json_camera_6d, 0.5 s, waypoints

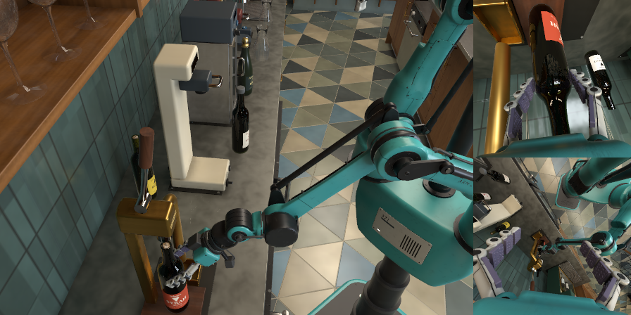R 219 -344 856, 0 74 67, 62 53 -58, 116. L -175 307 1071, -71 55 44, 5 67 -74, 71. Camera 1151, 0 -74 -67
{"right": {"position": [0.219, -0.344, 0.856], "rotation": [0.787, -0.416, 0.456, 0.617, 0.527, -0.585], "gripper": 0.116}, "left": {"position": [-0.175, 0.307, 1.071], "rotation": [0.706, 0.502, 0.501, 0.053, 0.667, -0.743], "gripper": 0.071}}

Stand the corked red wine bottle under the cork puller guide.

{"right": {"position": [0.219, -0.345, 0.856], "rotation": [0.787, -0.415, 0.457, 0.617, 0.527, -0.584], "gripper": 0.116}, "left": {"position": [-0.174, 0.309, 1.073], "rotation": [0.708, 0.500, 0.499, 0.046, 0.672, -0.739], "gripper": 0.098}}
